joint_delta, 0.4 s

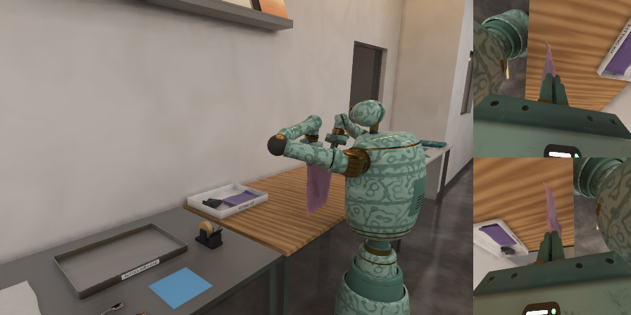R joints 96 47 -58 133 146 -114 38, 336 -122 337, 6 34 -94, -100 2 -6, 3. L joints 111 39 -73 130 150 -119 44, 337 115 335, 9 -10 -99, 100 -1 9, 4. Torso joints 322. Base. Camera -444 1450 706, 68 -70 -22, -71 -70 -1

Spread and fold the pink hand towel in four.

R500500499499501499499497 L500500500500501499500502 B500500500
